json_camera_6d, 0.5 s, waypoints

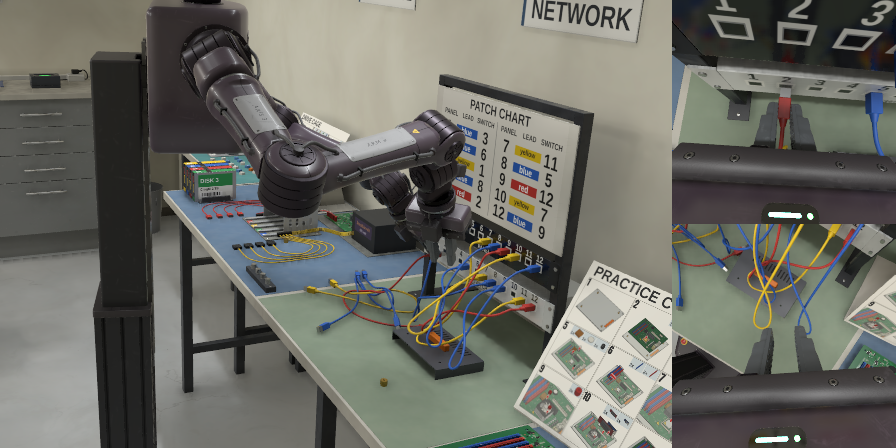R 202 61 1504, 17 75 64, 87 19 -45, 23. L 231 63 1906, 52 69 50, 42 31 -86, 13. Base. Camera 805, 4 -95 -31
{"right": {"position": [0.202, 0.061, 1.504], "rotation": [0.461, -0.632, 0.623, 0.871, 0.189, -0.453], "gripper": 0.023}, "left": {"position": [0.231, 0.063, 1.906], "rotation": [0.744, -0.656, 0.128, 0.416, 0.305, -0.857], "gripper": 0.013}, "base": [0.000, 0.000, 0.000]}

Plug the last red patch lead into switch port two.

{"right": {"position": [0.202, 0.061, 1.504], "rotation": [0.461, -0.631, 0.624, 0.871, 0.189, -0.453], "gripper": 0.023}, "left": {"position": [0.236, 0.058, 1.907], "rotation": [0.736, -0.666, 0.124, 0.417, 0.301, -0.857], "gripper": 0.000}, "base": [0.000, 0.000, 0.000]}
